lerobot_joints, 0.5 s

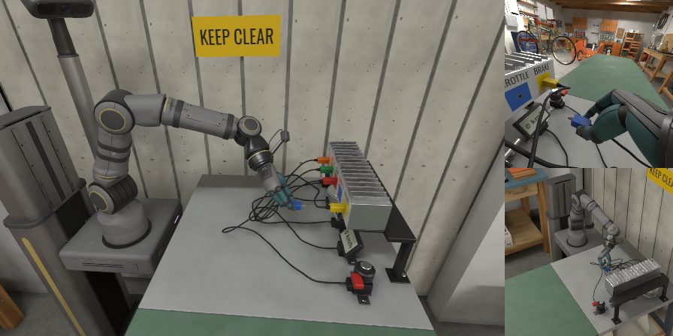R joints 19 14 28 96 118 -59 -37, 572 -79 133, 62 -5 -79, -8 -100 0, 5, tips 13 27 104, 13 53 105, 5 37 54. Torso joints 454. Base. Camera 527 -606 536, -8 86 -50, 100 8 -2
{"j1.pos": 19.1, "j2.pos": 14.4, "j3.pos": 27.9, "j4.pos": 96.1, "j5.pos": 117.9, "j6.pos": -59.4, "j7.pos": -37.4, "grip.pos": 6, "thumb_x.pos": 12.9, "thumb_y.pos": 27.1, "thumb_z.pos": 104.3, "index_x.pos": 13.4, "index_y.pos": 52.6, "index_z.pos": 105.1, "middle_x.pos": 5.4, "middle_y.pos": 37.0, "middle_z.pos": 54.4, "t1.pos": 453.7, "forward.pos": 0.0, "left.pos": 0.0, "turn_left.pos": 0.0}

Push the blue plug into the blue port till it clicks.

{"j1.pos": 19.9, "j2.pos": 12.7, "j3.pos": 29.1, "j4.pos": 92.9, "j5.pos": 121.0, "j6.pos": -58.7, "j7.pos": -44.7, "grip.pos": 0, "thumb_x.pos": 13.9, "thumb_y.pos": 40.0, "thumb_z.pos": 100.3, "index_x.pos": 14.9, "index_y.pos": 40.9, "index_z.pos": 101.1, "middle_x.pos": 5.4, "middle_y.pos": 37.0, "middle_z.pos": 53.0, "t1.pos": 453.7, "forward.pos": 0.0, "left.pos": 0.0, "turn_left.pos": 0.0}
